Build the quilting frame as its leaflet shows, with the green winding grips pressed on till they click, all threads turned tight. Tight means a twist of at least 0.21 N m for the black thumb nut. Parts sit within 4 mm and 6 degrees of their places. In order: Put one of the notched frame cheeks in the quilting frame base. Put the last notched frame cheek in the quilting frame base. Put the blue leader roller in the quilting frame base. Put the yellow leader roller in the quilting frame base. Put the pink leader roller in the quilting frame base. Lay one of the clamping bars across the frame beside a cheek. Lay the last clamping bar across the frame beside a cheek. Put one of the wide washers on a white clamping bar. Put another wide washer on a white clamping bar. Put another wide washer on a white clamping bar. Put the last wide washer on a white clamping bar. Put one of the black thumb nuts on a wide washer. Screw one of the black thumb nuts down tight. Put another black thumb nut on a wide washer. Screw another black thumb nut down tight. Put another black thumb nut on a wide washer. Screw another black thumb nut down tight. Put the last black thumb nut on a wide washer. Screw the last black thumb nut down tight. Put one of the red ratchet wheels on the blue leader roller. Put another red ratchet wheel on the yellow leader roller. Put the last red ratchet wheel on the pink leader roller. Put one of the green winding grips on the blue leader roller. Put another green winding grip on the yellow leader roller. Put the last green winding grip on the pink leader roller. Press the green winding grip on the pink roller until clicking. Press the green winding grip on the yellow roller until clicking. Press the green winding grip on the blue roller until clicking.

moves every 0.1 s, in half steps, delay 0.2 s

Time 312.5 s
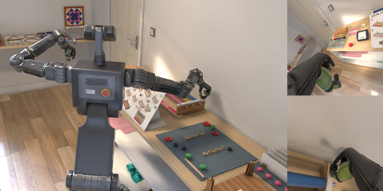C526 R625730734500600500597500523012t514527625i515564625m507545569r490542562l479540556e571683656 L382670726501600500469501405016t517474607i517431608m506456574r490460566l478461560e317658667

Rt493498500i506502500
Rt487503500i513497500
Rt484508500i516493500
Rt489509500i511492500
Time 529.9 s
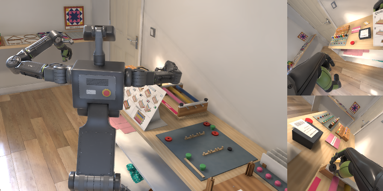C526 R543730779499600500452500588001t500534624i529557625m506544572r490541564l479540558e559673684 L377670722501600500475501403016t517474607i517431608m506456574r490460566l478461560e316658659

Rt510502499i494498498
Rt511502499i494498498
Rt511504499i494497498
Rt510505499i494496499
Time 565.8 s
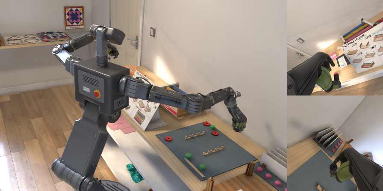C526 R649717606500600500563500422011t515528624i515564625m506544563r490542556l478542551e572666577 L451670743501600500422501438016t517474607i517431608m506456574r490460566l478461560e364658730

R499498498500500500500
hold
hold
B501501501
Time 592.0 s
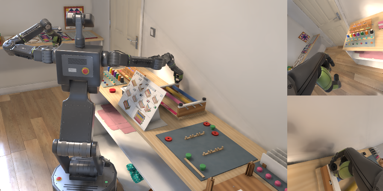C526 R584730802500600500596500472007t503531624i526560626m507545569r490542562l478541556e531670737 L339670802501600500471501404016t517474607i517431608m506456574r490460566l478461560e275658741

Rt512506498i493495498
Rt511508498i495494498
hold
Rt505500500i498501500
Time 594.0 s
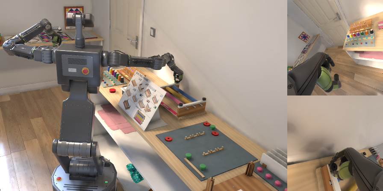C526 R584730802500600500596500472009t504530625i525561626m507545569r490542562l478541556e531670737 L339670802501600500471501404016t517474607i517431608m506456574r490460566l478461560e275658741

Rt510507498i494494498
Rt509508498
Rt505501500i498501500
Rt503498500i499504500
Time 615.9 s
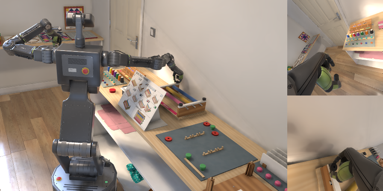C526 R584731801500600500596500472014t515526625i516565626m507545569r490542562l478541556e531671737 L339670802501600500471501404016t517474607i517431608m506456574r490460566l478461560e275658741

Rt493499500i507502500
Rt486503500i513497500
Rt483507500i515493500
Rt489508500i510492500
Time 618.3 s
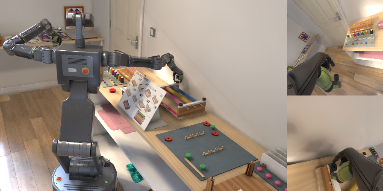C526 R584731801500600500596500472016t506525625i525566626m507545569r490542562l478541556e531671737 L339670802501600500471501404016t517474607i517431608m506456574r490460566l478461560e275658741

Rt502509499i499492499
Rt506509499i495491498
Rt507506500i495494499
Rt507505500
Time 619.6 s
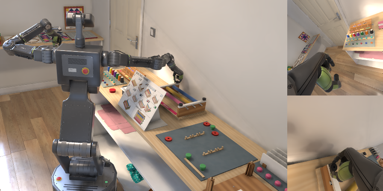C526 R584731801500600500596500472013t513526625i517564626m507545569r490542562l478541556e531671737 L339670802501600500471501404016t517474607i517431608m506456574r490460566l478461560e275658741

Rt502497500i499504500
Rt498497499i502503499
Rt491499499i508501499
Rt485504500i514497500
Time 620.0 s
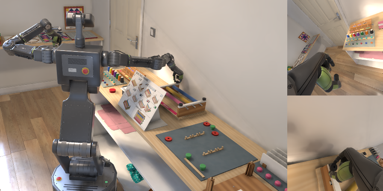C526 R584731802500600500596500472017t517525625i515567626m507545569r490542562l478541556e531671737 L339670802501600500471501404016t517474607i517431608m506456574r490460566l478461560e275658741

Rt484507500i515493500
Rt491508500i509492500
Rt499509499i501492499
Rt505509500i496492499
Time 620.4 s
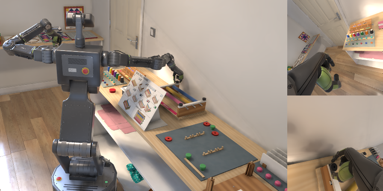C526 R584731802500600500596500472012t501528625i530563625m506545569r490542562l478541556e531671737 L339670802501600500471501404016t517474607i517431608m506456574r490460566l478461560e275658741

Rt506508500i494492499
Rt507505500i496495499
Rt507504499i495496498
Rt508504499i495496498
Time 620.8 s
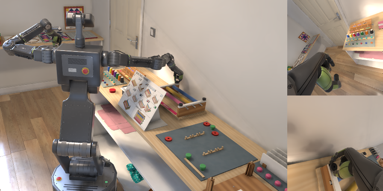C526 R584731802500600500596500472004t501533625i529558626m506545569r490542562l478541556e531671737 L339670802501600500471501404016t517474607i517431608m506456574r490460566l478461560e275658741

Rt510504499i494497498
Rt511504499i494497498
Rt512505499i493496498
Rt511506498i493495498
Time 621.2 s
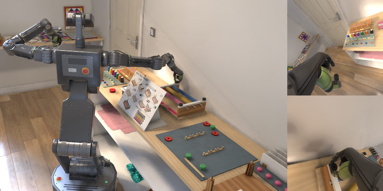C526 R584731802500600500596500472009t504530624i525561626m506545569r490542562l478541556e531671737 L339670802501600500471501404016t517474607i517431608m506456574r490460566l478461560e275658741

Rt511507498
Ri497493498
Rt505500500i498502500
Rt503497500i499504500
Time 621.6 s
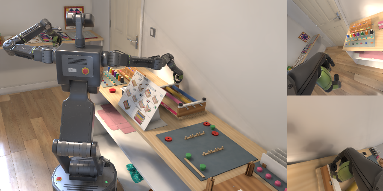C526 R584731801500600500596500472013t513526625i517564626m507545569r490542562l478541556e531671737 L339670802501600500471501404016t517474607i517431608m506456574r490460566l478461560e275658741

Rt500497500i500504500
Rt494498500i506502500
Rt487502500i512498500
Rt483506500i515494500
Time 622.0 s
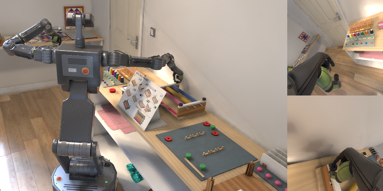C526 R584731802500600500596500472018t517524625i515567626m507545569r490542562l478541556e531671737 L339670802501600500471501404016t517474607i517431608m506456574r490460566l478461560e275658741

Rt487508500i511492500
Rt495508499i504492499
Rt503509499i497492498
Rt507509499i495492498
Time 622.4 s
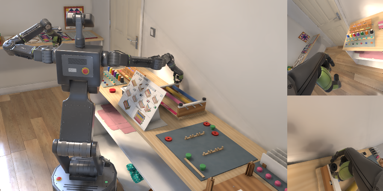C526 R584731802500600500596500472009t499529625i531561626m507545569r490542562l478541556e531671737 L339670802501600500471501404016t517474607i517431608m506456574r490460566l478461560e275658741

Rt507506500
Rt507505500i496495499
Rt508504499i495496498
Rt509504499i494497498
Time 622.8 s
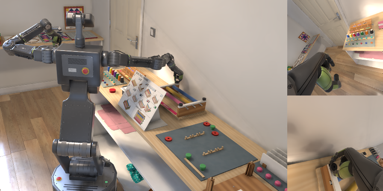C526 R584731801500600500596500472004t501532625i529558625m507545569r490542562l478541556e531671737 L339670802501600500471501404016t517474607i517431608m506456574r490460566l478461560e275658741

Rt511503499i493497498
Rt512504499i493496498
Rt512506498i493495498
Rt511507498i494494498
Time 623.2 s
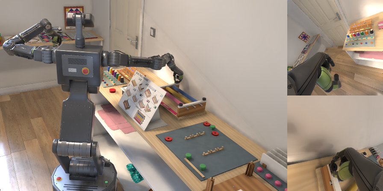C526 R584731802500600500596500472011t507528625i522562626m506545569r490542562l478541556e531671737 L339670802501600500471501404016t517474607i517431608m506456574r490460566l478461560e275658741

Rt509508498
Rt505501500i497500500
Rt504498500i499503500
Rt502497500i499504500
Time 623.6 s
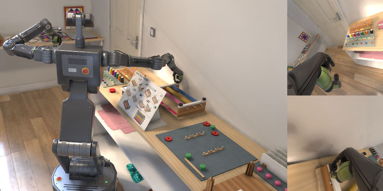C526 R584731801500600500596500472014t515526625i516564626m507545569r490542562l478541556e531671737 L339670802501600500471501404016t517474607i517431608m506456574r490460566l478461560e275658741

Rt497497500i503503500
Rt489500500i509500500
Rt484505500i515496500
Rt485508500i514493500
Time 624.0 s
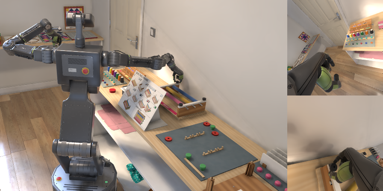C526 R584731802500600500596500472018t513523625i518568626m507545569r490542562l478541556e531671737 L339670802501600500471501404016t517474607i517431608m506456574r490460566l478461560e275658741

Rt492508499i507492499
Rt501509499i500492499
Rt506509499i495491498
Rt507506500
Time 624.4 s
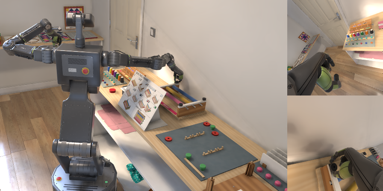C526 R584731802500600500596500472005t500532624i531559625m507545569r490542562l478541556e531671737 L339670802501600500471501404016t517474607i517431608m506456574r490460566l478461560e275658741

Rt507505500i496495499
Rt507504500i495496499
Rt508504499i494496498
Rt510503499i493497498
Rt511504499i493496498
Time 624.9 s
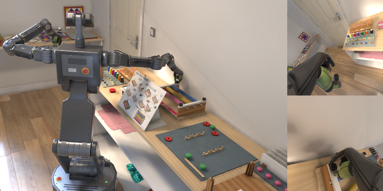C526 R584731802500600500596500472005t502532625i528559626m507545569r490542562l478541556e531671737 L339670802501600500471501404016t517474607i517431608m506456574r490460566l478461560e275658741

Rt512505499i493496498
Rt512507498i494494498
R498498498t511508498i496494498
Rt507501500i497500500
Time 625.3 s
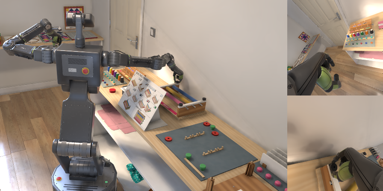C526 R584731802500600500596500472012t509527625i519563626m507545569r490542562l478541556e531671737 L339670802501600500471501404016t517474607i517431608m506456574r490460566l478461560e275658741

Rt504499500i498502500
Rt503497500i499504500
Rt499497499i501503499
Rt492499499i507502499
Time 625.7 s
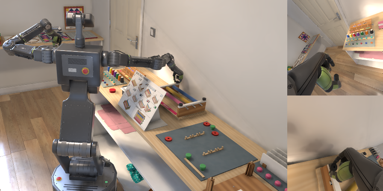C526 R584731802500600500596500472015t516526625i515565626m507545569r490542562l478541556e531671737 L339670802501600500471501404016t517474607i517431608m506456574r490460566l478461560e275658741

Rt485503500i513498500
Rt484507500i515494500
Rt489508500i510492500
Rt497508499i502492499
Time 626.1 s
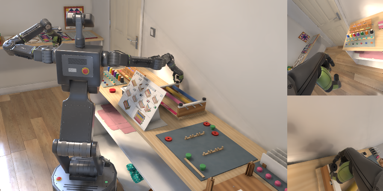C526 R584731802500600500596500472017t510524624i522567625m507545569r490542562l478541556e531671737 L339670802501600500471501404016t517474607i517431608m506456574r490460566l478461560e275658741

Rt504509500i497491499
Rt507508500i495492499
Rt507506500i496495499
Rt507505499i495496498
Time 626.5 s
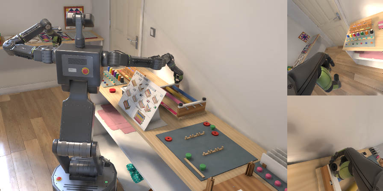C526 R584731802500600500596500472005t500532624i530558625m506545569r490542562l478541556e531671737 L339670802501600500471501404016t517474607i517431608m506456574r490460566l478461560e275658741

Rt508504499i495496498
Rt509503499i494497498
Rt511504499i494497498
Rt512505499i493496498
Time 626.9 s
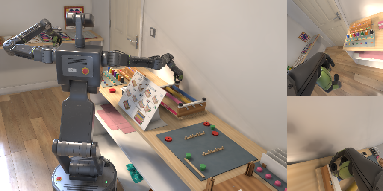C526 R584731802500600500596500472006t502532624i527559625m507545569r490542562l478541556e531671737 L339670802501600500471501404016t517474607i517431608m506456574r490460566l478461560e275658741

Rt512506498i493495498
Rt511507498i494494498
Rt509508498
Rt505500500i498501500
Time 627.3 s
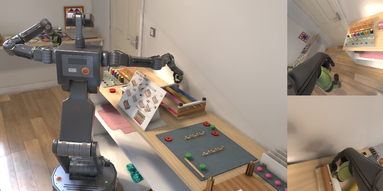C526 R584731802500600500596500472013t511527625i518564626m507545569r490542562l478541556e531671737 L339670802501600500471501404016t517474607i517431608m506456574r490460566l478461560e275658741

Rt503497500i499504500
Ri499504500
Rt495498500i504503500
Rt488501500i511499500
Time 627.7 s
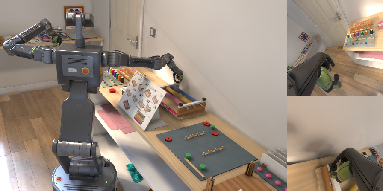C526 R584731802500600500596500472016t517525625i515566626m507545569r490542562l478541556e531671737 L339670802501600500471501404016t517474607i517431608m506456574r490460566l478461560e275658741

Rt483506500i515495500
Rt486508500i513493500
Rt494509499i506492499
Rt502509499i499492499
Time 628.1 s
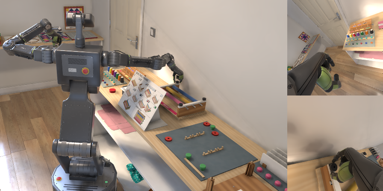C526 R584731802500600500596500472016t506525625i525566626m507545569r490542562l478541556e531671737 L339670802501600500471501404016t517474607i517431608m506456574r490460566l478461560e275658741

Rt506509499i495491498
Rt507506500i495494499
Rt507505500
Rt508504499i495496498
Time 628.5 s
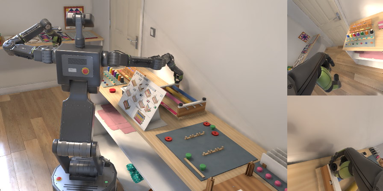C526 R584731802500600500596500472004t501533624i529558625m507545569r490542562l478541556e531671737 L339670802501600500471501404016t517474607i517431608m506456574r490460566l478461560e275658741

Rt509504499i494496498
Rt511503499i494497498
Rt512504499i493496498
Rt512506499i493496498
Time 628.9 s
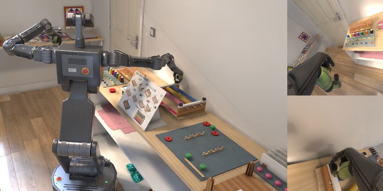C526 R584731802500600500596500472009t504530624i525561626m507545569r490542562l478541556e531671737 L339670802501600500471501404016t517474607i517431608m506456574r490460566l478461560e275658741

Rt511507498i493495498
Rt510508498
Rt506501500i497500500
Rt504498500i499503500
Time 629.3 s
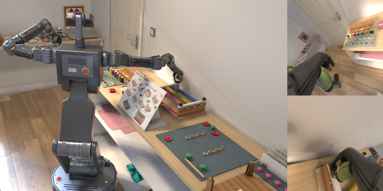C526 R584731802500600500596500472013t514526625i516564626m507545569r490542562l478541556e531671737 L339670802501600500471501404016t517474607i517431608m506456574r490460566l478461560e275658741

Rt502497500i499504500
Rt498497499i502503499
Rt490500500i508501500
Rt485504500i514497500
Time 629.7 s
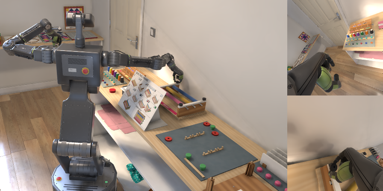C526 R584731802500600500596500472018t517524625i515567625m507545569r490542562l478541556e531671737 L339670802501600500471501404016t517474607i517431608m506456574r490460566l478461560e275658741

Rt484508500i515493500
Rt491508500i509492500
Rt499508499i501492499
Rt505509499i496492498
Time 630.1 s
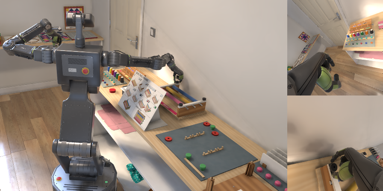C526 R584731802500600500596500472009t500529625i532562625m507545569r490542562l478541556e531671737 L339670802501600500471501404016t517474607i517431608m506456574r490460566l478461560e275658741

Rt507508499i495492498
Rt507505500i496495499
Rt507504500i495496499
Rt508504499i494496498
Rt510503499i494497498
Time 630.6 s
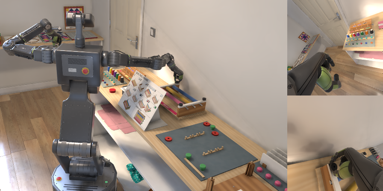C526 R584731802500600500596500472004t502533624i529558625m507545569r490542562l478541556e531671737 L339670802501600500471501404016t517474607i517431608m506456574r490460566l478461560e275658741

Rt511504499i493496498
Rt512505499i493496498
Rt511506498i493495498
Rt510508498i495494498
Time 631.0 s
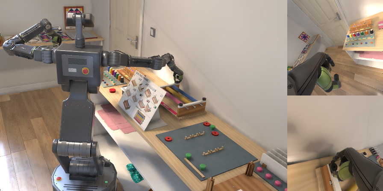C526 R584731802500600500596500472011t507528625i522562626m507545569r490542562l478541556e531671737 L339670802501600500471501404016t517474607i517431608m506456574r490460566l478461560e275658741

Rt508508498
Rt504500500i498501500
Rt503497500i499504500
Rt501497500
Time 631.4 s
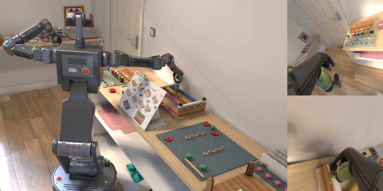C526 R584731802500600500596500472013t515527625i516564625m507545569r490542562l478541556e531671737 L339670802501600500471501404016t517474607i517431608m506456574r490460566l478461560e275658741

Rt494498500i505502500
Rt487502500i512498500
Rt484506500i516494500
Rt488508500i512492500
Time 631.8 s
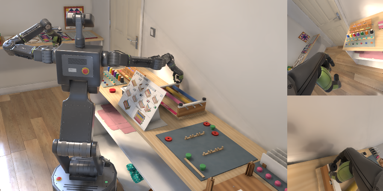C526 R584731802500600500596500472018t514524625i518568626m507545569r490542562l478541556e531671737 L339670802501600500471501404016t517474607i517431608m506456574r490460566l478461560e275658741

Rt495508499i504492499
Rt502509499i497492499
Rt506509499i494492498
Rt507505500
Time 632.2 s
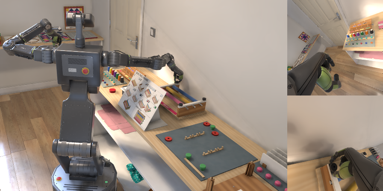C526 R584731802500600500596500472006t500532625i531559625m507545569r490542562l478541556e531671737 L339670802501600500471501404016t517474607i517431608m506456574r490460566l478461560e275658741

Rt507505500i496495499
Rt508504499i496495498
Rt508504499i495496498
Rt509503499i494496498
